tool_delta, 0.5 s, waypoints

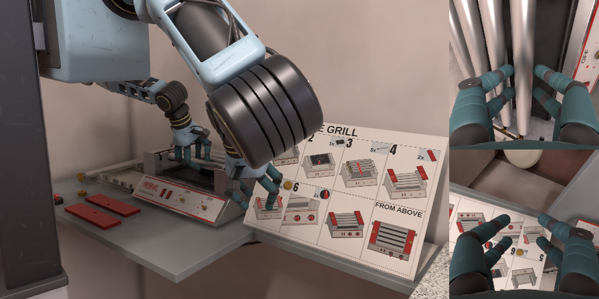R 68 303 788, 28 89 37, -92 13 38, 36, tips 19 -26 131, 19 26 131, -19 26 131, -19 -26 131. L -83 320 1136, 27 91 33, -59 42 -68, 26, tips 19 20 130, 19 -22 131, -19 -21 131, -19 20 131. Base. Camera 445, 0 24 97, 100 1 0

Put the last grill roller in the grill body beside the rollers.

R500500500500500500501t500500500i500500500m500500500r500500500 L477498448496493484502t500501500i500499500m500499500r500502500 B500500500
